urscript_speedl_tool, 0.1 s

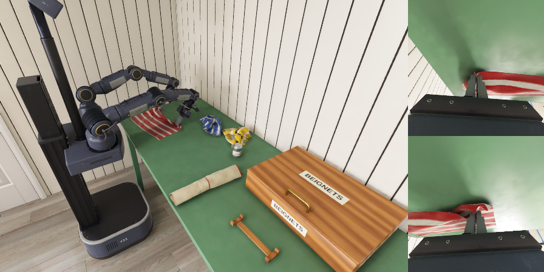R -188 762 1329, -49 82 -30, 53 0 -85, 2. L -345 762 1579, -49 82 -31, 53 -1 -85, 2. Base. Camera 794, 0 55 84, 100 1 0

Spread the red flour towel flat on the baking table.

speedl(in_tool([-0.004, 0.003, 0.002, 0.00, 0.00, 0.00]), a=5) # right
rq_move(255) # right
speedl(in_tool([0.000, 0.000, 0.000, 0.00, 0.00, 0.00]), a=5) # left
rq_move(255) # left
set_base([0.000, 0.000, 0.00])
